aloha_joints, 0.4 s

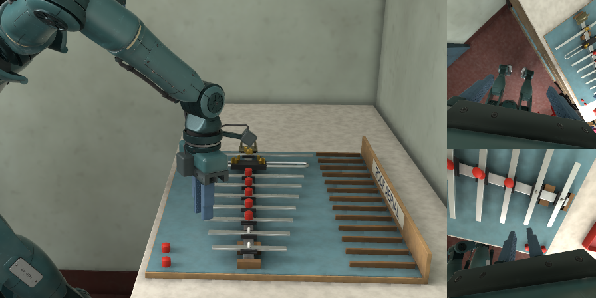R joints 29 114 -67 114 -83 51 16, 237 -526 81, 0 0 -100, -22 -97 0, 23. L joints 110 14 -81 101 -68 99 -90, 352 -10 337, 0 0 -100, 0 -100 0, 110. Torso joints 386. Base. Camera -374 -1314 564, 60 72 -34, 77 -64 0
[1.925, 0.246, -1.418, 1.765, -1.182, 1.728, -1.565, 1.00, 0.514, 1.983, -1.168, 1.998, -1.446, 0.882, 0.282, 0.21, 0.386, 0.000, 0.000, 0.000]

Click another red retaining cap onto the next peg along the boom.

[1.924, 0.246, -1.419, 1.765, -1.183, 1.727, -1.565, 1.00, 0.490, 2.107, -1.378, 2.149, -1.533, 0.655, 0.296, 0.21, 0.387, 0.000, 0.000, 0.000]
